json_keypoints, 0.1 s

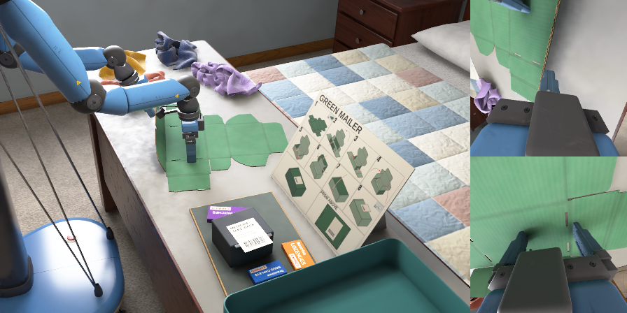R 510 -65 15, 0 0 -100, -18 -98 0, 94. L 420 113 68, 43 -15 -89, -89 11 -45, 0. Base. Camera 190 -1535 1022, 25 78 -57, 95 -30 1
{"right": {"points": [509.4, -65.1, 134.8, 520.2, -9.2, 14.8, 499.2, -121.0, 14.7]}, "left": {"points": [368.0, 131.8, 174.6, 410.9, 114.5, 63.4, 428.6, 112.2, 72.4]}, "base": [0.0, 0.0, 0.000]}

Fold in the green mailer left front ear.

{"right": {"points": [507.9, -65.8, 122.6, 516.8, -9.9, 2.4, 497.3, -122.2, 2.8]}, "left": {"points": [354.7, 179.6, 143.5, 399.6, 156.0, 34.3, 417.2, 154.3, 43.7]}, "base": [-0.1, 0.1, 0.000]}
